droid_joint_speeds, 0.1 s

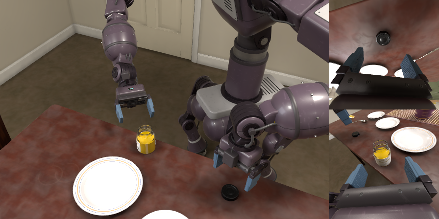R joints 93 21 -100 78 -129 -13 23, 597 230 80, 3 95 -31, 100 -1 6, 94. L joints -19 76 21 118 67 -76 41, 417 558 99, 9 10 -99, -38 92 6, 94. Torso joints 170. Camera 750 960 767, -24 -70 -67, -94 33 -1

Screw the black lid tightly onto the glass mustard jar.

[0.25, -0.43, -0.60, -0.71, -0.24, -1.13, 0.74, 0.00, 0.17, -0.01, -0.24, -0.20, 0.20, -0.03, -0.08, 0.00, -0.001]
